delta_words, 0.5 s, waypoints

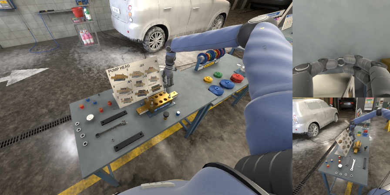R 183 674 804, 0 100 0, 36 0 -93, 14, tips 0 -21 159, 15 15 160, -15 15 160. Base. Head -15 46. Camera 695, 0 73 69, 100 0 0

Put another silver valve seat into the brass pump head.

R left 15 up 119 near 25 ccw 2 close 14t500509495i500492496m500493496 B500500500
